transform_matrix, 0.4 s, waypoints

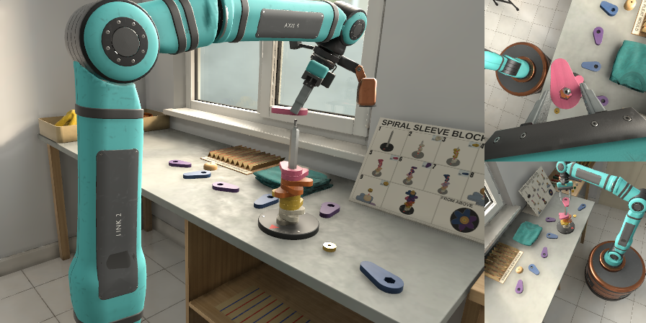R 581 13 333, -22 36 -91, 85 53 0, 55. Base. Camera -186 -596 467, 66 70 -28, 73 -68 3
matrix: -0.478 0.850 -0.223 0.581 0.772 0.527 0.355 0.013 0.419 -0.002 -0.908 0.333; gripper: 0.055
base: 0.000 0.000 0.000

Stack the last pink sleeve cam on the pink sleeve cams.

matrix: -0.455 0.856 -0.246 0.580 0.750 0.517 0.413 0.013 0.481 0.004 -0.877 0.248; gripper: 0.049
